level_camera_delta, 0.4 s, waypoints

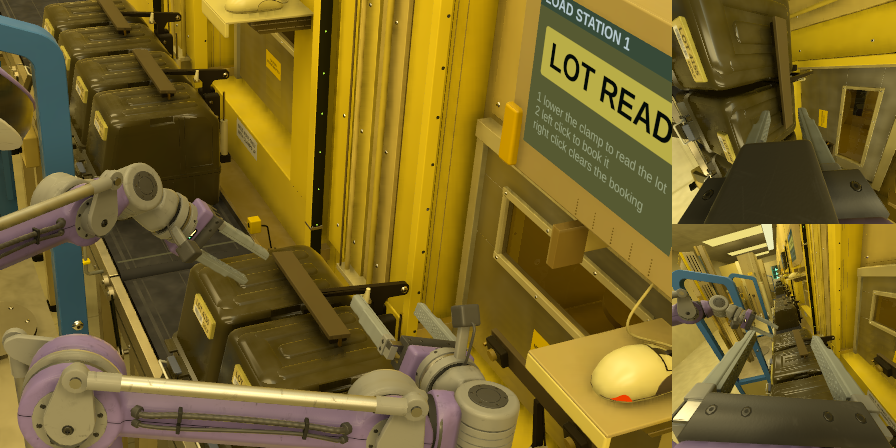R 106 763 1072, -35 7 93, 90 31 32, 80. L -87 897 1363, 68 67 30, 61 -75 27, 40. Camera 1260, 3 51 86, 100 -5 0

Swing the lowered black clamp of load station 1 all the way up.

R500500500 L538553535
